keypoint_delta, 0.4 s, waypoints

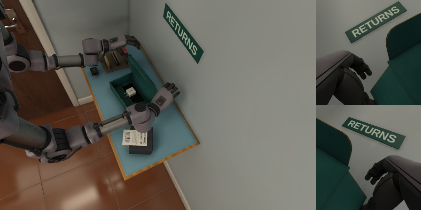R 148 731 497, 42 64 64, 42 -76 49, 55, tips 14 12 125, 24 82 125, 5 82 125, -14 82 122, -36 83 110. L -27 731 748, 75 64 17, -60 77 -23, 55, tips 14 -12 125, 24 -81 126, 5 -82 126, -14 -82 121, -35 -82 109. Base. Camera 912, 12 86 50, 99 -14 0

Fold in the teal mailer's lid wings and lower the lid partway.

R482501499502496503499502498t501500500i500500499m500501500r500500500l500501500 L494500484502496502497503500t502500500i500500500m500501500r500500500l500501500 B500501500
